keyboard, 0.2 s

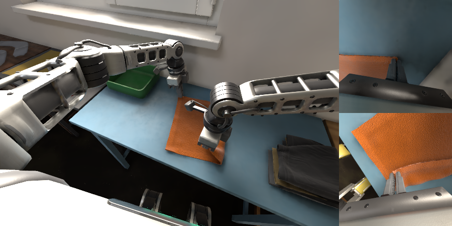R 126 409 191, 3 100 -1, 48 0 88, 5. L 52 428 454, 19 98 -8, 39 0 92, 2. Base. Head 14 52. Camera 1232, 0 78 62, 100 0 0

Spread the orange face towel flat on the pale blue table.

R> d7 r12 s3 i2 j4
